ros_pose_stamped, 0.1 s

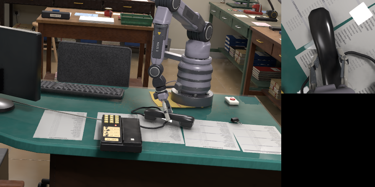R 332 115 801, -16 35 -93, 91 41 0, 44. Camera 1833 1189 1474, -73 -61 -30, -65 75 8
pose: {position: {x: 0.3324, y: 0.1153, z: 0.8007}, orientation: {x: -0.535, y: -0.823, z: -0.104, w: 0.163}}
gripper: {position: 0.0436}

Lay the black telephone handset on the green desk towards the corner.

pose: {position: {x: 0.3324, y: 0.1153, z: 0.7957}, orientation: {x: -0.535, y: -0.823, z: -0.102, w: 0.159}}
gripper: {position: 0.0817}
